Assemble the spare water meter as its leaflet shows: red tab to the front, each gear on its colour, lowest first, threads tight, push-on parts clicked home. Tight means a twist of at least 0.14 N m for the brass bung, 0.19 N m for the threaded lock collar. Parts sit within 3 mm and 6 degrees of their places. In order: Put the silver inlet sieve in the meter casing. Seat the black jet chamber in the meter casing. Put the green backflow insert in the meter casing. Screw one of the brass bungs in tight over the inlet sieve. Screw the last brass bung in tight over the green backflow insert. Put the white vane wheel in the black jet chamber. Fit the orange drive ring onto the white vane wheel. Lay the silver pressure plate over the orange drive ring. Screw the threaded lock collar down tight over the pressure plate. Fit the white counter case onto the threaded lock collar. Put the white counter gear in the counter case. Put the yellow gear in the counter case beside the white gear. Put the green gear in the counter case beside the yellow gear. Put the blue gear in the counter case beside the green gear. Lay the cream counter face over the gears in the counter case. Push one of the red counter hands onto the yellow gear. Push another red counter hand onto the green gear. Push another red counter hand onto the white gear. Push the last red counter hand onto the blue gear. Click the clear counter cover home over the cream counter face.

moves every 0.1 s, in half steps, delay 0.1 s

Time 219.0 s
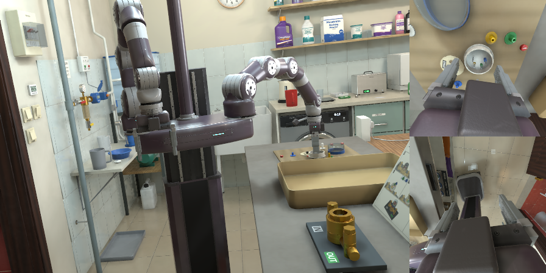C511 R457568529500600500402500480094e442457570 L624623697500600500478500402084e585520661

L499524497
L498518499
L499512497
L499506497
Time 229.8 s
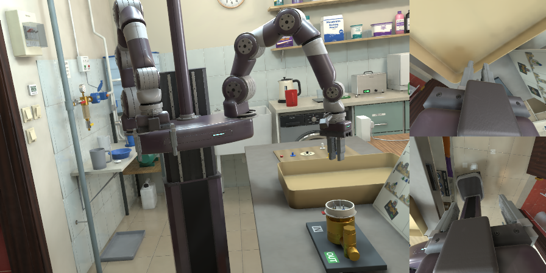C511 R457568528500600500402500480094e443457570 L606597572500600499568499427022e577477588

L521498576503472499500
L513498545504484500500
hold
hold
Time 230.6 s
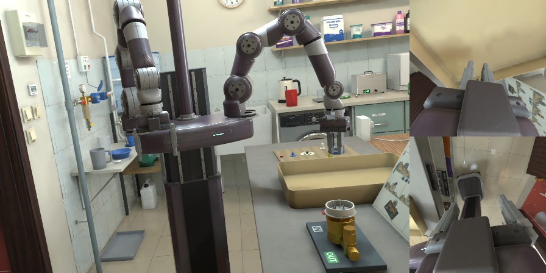C511 R457568528500600500402500480094e443457570 L610597586500600500580500440022e579477594

B483505499
B470509499
B459512499
B450515498
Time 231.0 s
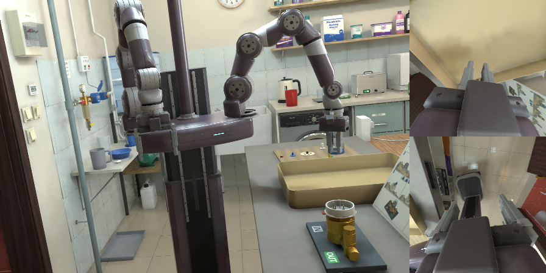C511 R458569537500600501402500480094e443457583 L611597594500600501580500440022e580477606

B444517498
B442518498
B444517498
B450515498
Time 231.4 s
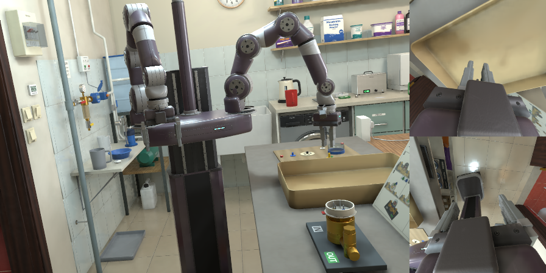C511 R460568563500600500402500481094e446457608 L613597620500600500580500439022e582477631

B459512499
B471509499
B484505500
hold
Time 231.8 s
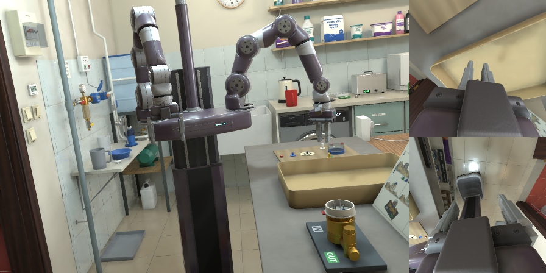C511 R461568581500600499402500481094e447457622 L614597636500600499579500439022e584477644

hold
hold
hold
hold
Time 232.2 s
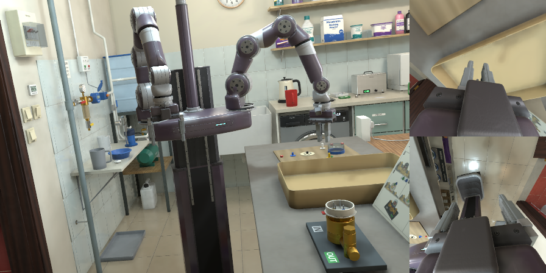C511 R461568579500600500402500481094e447457622 L614597635500600500579500439022e584477645

L505502530500492500500
L511508553500480500500
L519514580500470500500
L525516603500462500500
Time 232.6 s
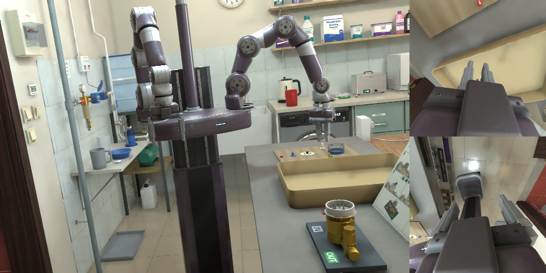C511 R461568580500600500402500481094e447457622 L617598643500600500585500447022e587479651

L529518619500458500500
L528520625501458498500
L529520626503460499500
L530520624503462499500
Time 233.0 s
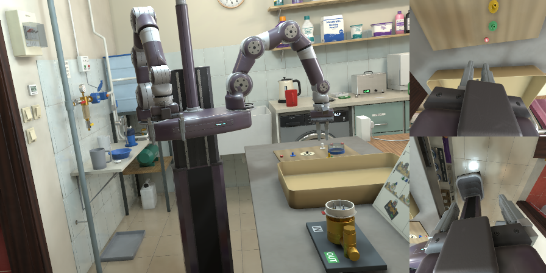C511 R461568580500600500402500481094e447457622 L624603668500600499597500475022e592484668

L529520621503464499500
L529518621503466499500
L530518624503468499500
L530520624503470499500
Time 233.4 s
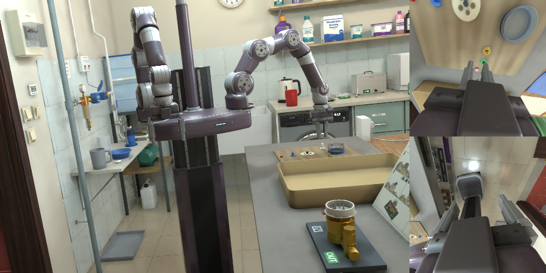C511 R461568580500600500402500481094e447457622 L631608695500600499600500501022e595493684

L530520624503472499500
L530520624503474499500
L530524619503478499500
L526528610503480499500
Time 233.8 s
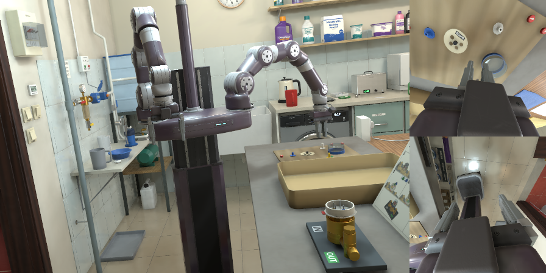C511 R461568580500600500402500481094e447457622 L638613721499600499598501521022e596508698

L518534582503486499500
L510538546504492497500
L504526518
hold
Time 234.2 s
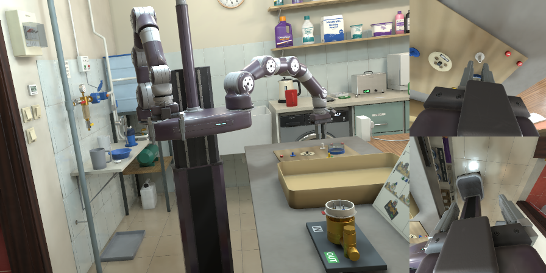C511 R461568580500600500402500481094e447457622 L642620736499600499595501530022e597521704

L498498499501500498500
hold
hold
hold
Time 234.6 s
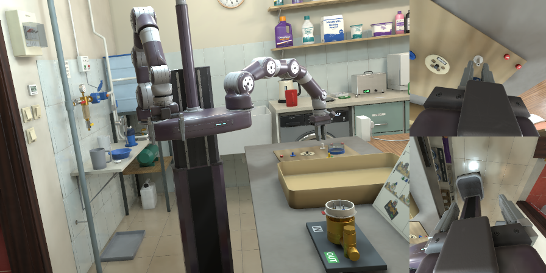C511 R461568580500600500402500481094e447457622 L642621736500600500595500530022e597521704

hold
L500496496
hold
hold
hold
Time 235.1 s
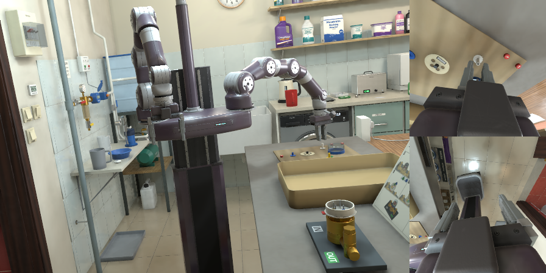C511 R461568580500600500402500481094e447457622 L643621736500600500595500530022e597521704

L499506497
L501516498
L501520498
L499518497
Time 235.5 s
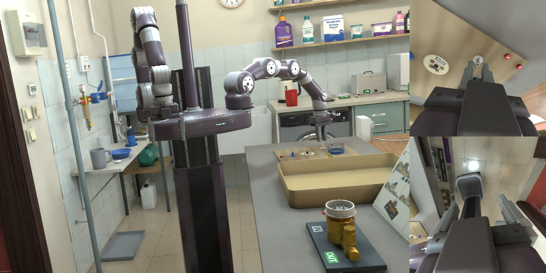C511 R461568580500600500402500481094e447457622 L643623736500600500595500530022e597524704

L499512497
L499508497
hold
L498500499
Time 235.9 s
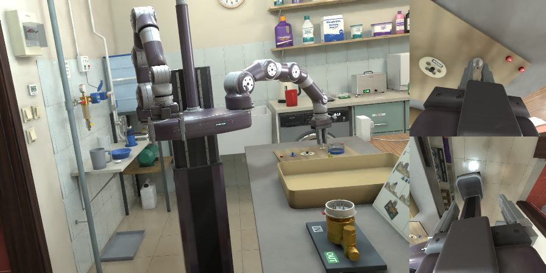C511 R461568580500600500402500481094e447457622 L643626736500600500595500530022e597526704

hold
hold
L499498497500500500478
hold
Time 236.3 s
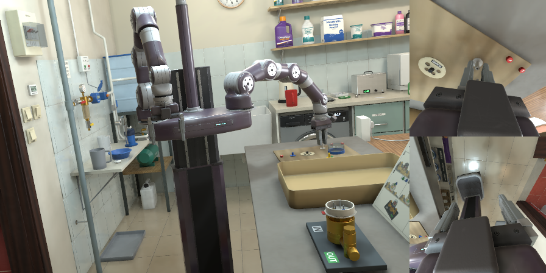C511 R461568580500600500402500481094e447457622 L643626736500600500595500530008e597526704

hold
hold
hold
L498504499
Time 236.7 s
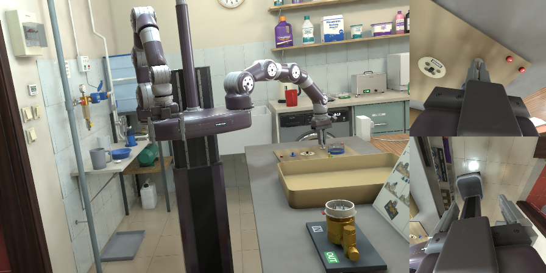C511 R461568580500600500402500481094e447457622 L643626736500600500595500530009e597526704

L498508499
L496510498
hold
hold
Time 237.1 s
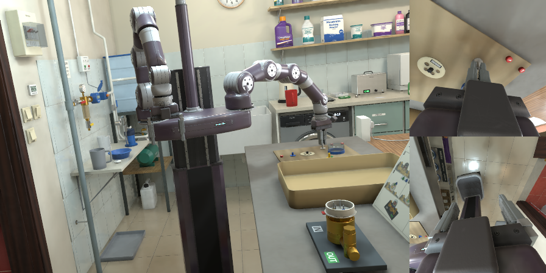C511 R461568580500600500402500481094e447457622 L643626736501600500595499530009e598527704

L495482497
L493452492
L490422468500504500500
L480416434499510502500
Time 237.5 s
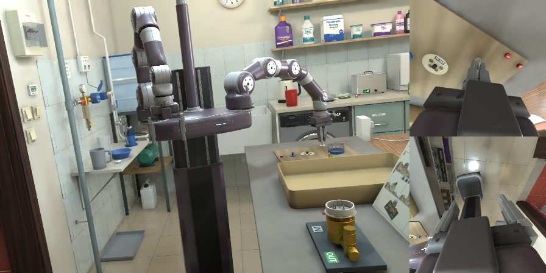C511 R461568581500600500402500481094e447457622 L643618733501600500596499529009e597516702

L470434401499516502500
L464462378499520502500
L464476369499522502500
L464478369499524502500
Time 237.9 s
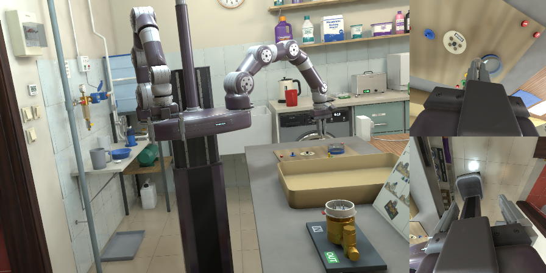C511 R461568580500600500402500481094e447457622 L636608710501600501599499515009e595497689

L464478369499526502500
L462478370497528501500
L462478370497532501500
L462478370497534501500
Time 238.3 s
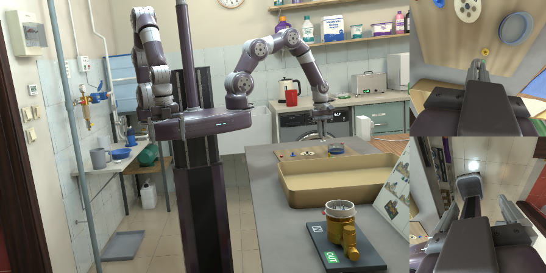C511 R461568580500600500402500481094e447457622 L628604682501600501600499494009e592486673

L464480371497536501500
L464480371497540501500
L463478372499542502500
L464480378499540502500
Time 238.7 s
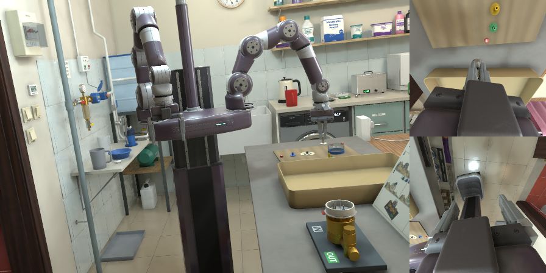C511 R461568580500600500402500481094e447457622 L620599654501600501594500466009e587479656

L470484401497532501500
L478488430496524503500
L488492462497514501500
L496496487
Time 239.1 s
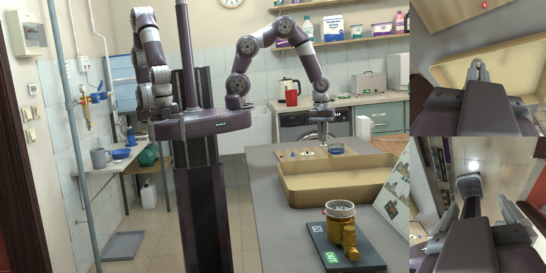C511 R461568580500600500402500481094e447457622 L615597639500600501586500449009e584477646

hold
hold
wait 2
L497498501
L496498503
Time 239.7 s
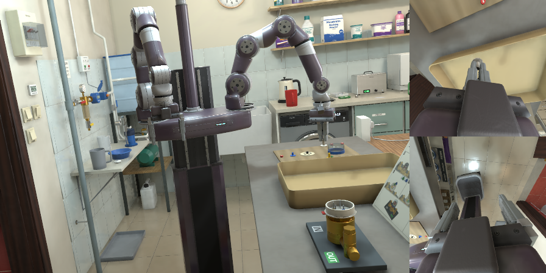C511 R461568580500600500402500481094e447457622 L615597638500600500586500449009e584477646

hold
hold
hold
B503499500
B513497500
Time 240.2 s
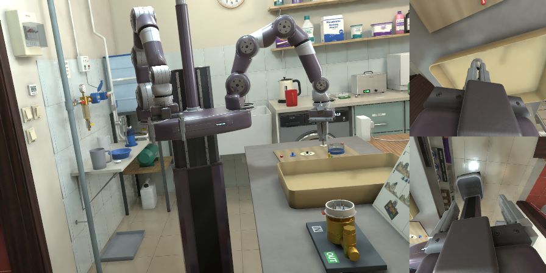C511 R461568580500600500402500481094e447457622 L615597639500600500586500449009e584477646

B526493500
B539490500
B549487499
B555485499
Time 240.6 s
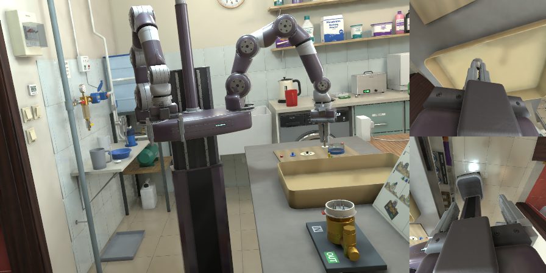C511 R460568568500600500402500481094e446457605 L614597626500600500586500449009e582477630

B558484499
B558485500
B553486500
B545488499
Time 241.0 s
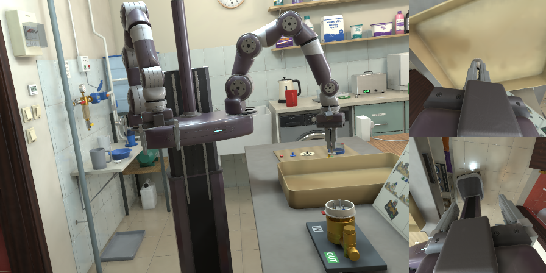C511 R458568540500600500402500481094e444457581 L612597599500600500586500449009e581477604

B535491499
B522494500
hold
L498498508497500501500
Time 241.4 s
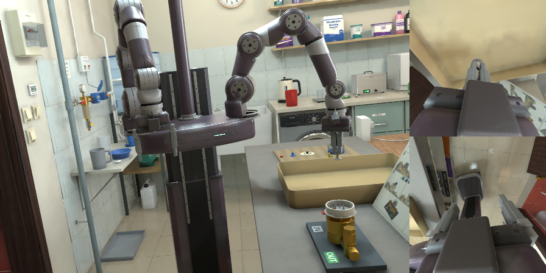C511 R457568526500600500402500482094e443457571 L611597585500600501586500449009e580477594

hold
hold
hold
hold
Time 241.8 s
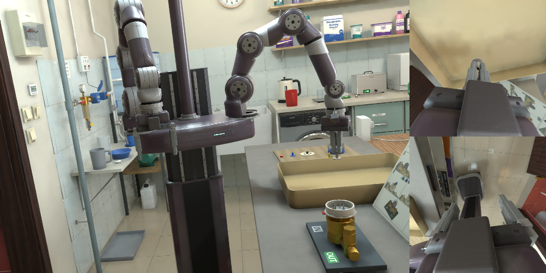C511 R457568529500600500402500482094e443457570 L611597586499600499586500449009e580477594

hold
hold
hold
hold
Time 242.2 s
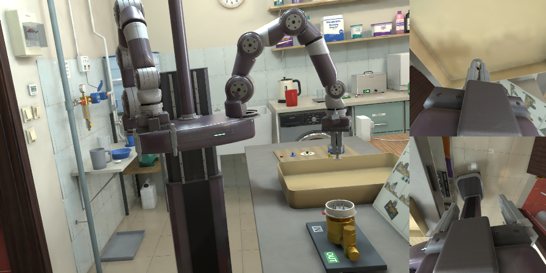C511 R457568528500600500402500482094e443457570 L611597586500600500586500449009e580477594

L491496478500508500500
L481494450500518500500
L471492422500528500500
L464490400498536499500
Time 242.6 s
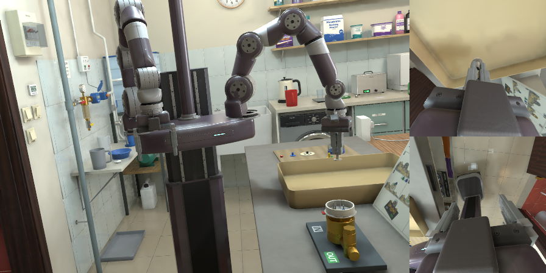C511 R457568528500600500402500482094e443457570 L609596579500600500581500441009e578477588

L461488389498540499500
L460488387497540501500
L459488384497538501500
L460488382497538501500
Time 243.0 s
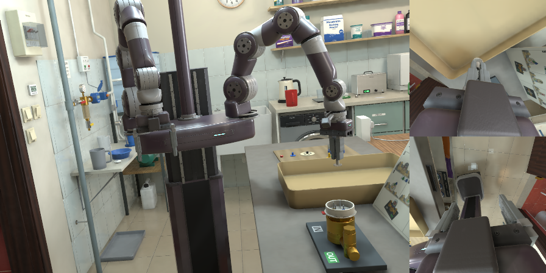C511 R457568528500600500402500482094e443457570 L601594555500600501561500420009e571476574

L460488382497536501500
L459488384499534502500
L459488384499532502500
L460488382497528501500
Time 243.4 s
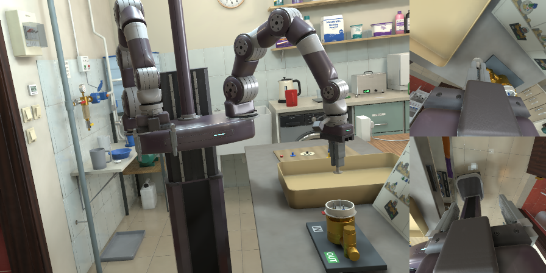C511 R457568528500600500402500482094e443457570 L592592530500600501538501407009e564480561

L460488382497526501500
L459488384497526501500
L460492387497524501500
L462498395497520501500
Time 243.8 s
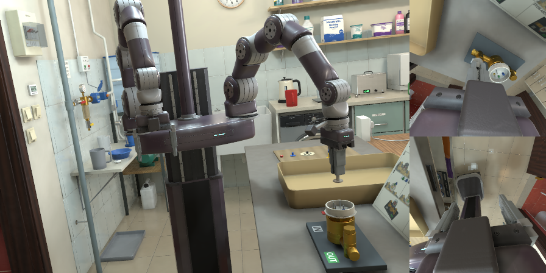C511 R457568528500600500402500482094e443457570 L583590504500600501519501402009e559487549

L474516424497512501500
L485530459497506501500
L495522484
L499506497
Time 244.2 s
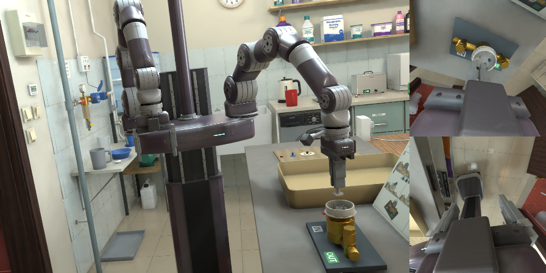C511 R457568527500600500402500482094e443457570 L578595490500600501511501401009e557495542

hold
hold
hold
L502504501
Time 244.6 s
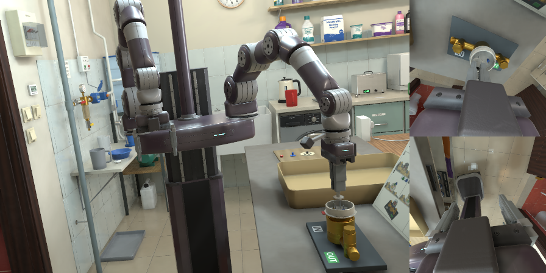C511 R457568528500600500402500482094e443457570 L578595490500600500511500401009e557495542

L504508500
L504508500
L501504503
L498504504
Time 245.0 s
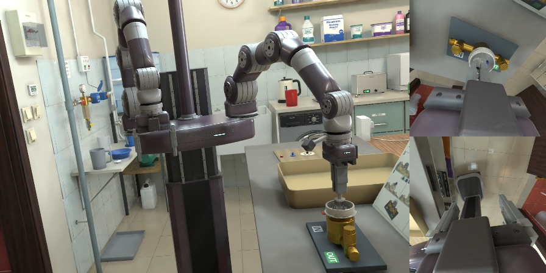C511 R457568528500600500402500482094e443457570 L579597490500600500511500401009e558497541

L499504502
hold
hold
hold
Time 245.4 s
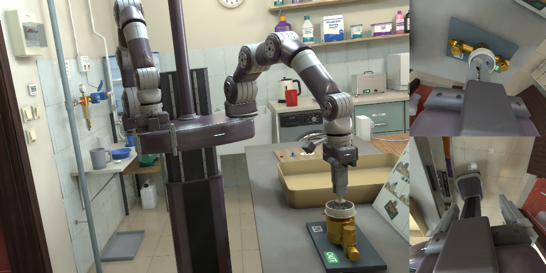C511 R457568528500600500402500482094e443457570 L579598490500600500511500401009e558497541

hold
hold
L498498504
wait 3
L499506502
L499514502
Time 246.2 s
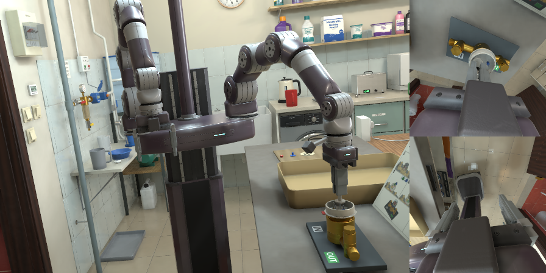C511 R457568528500600500402500482094e443457570 L579598490500600500511500401009e558497541

L501516503
L499514502
L499510502
L499506502498502499510
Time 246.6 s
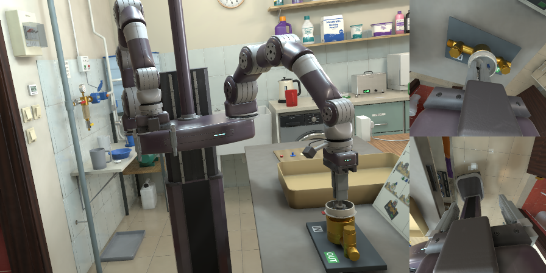C511 R457568528500600500402500482094e443457570 L579602490500600500511500401009e558500540

L499502502498500499506
L499500502500500500500
hold
L499498502
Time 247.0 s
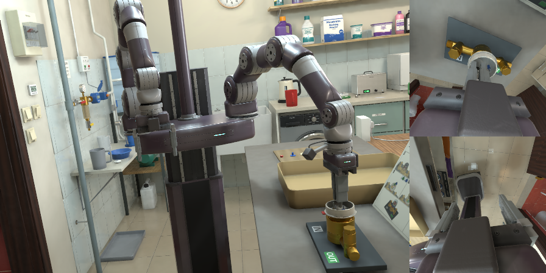C511 R457568528500600500402500482094e443457570 L579603490500600500510500401015e559500540

hold
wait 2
L501472507
L505450521500496500500
L519462559500488500500
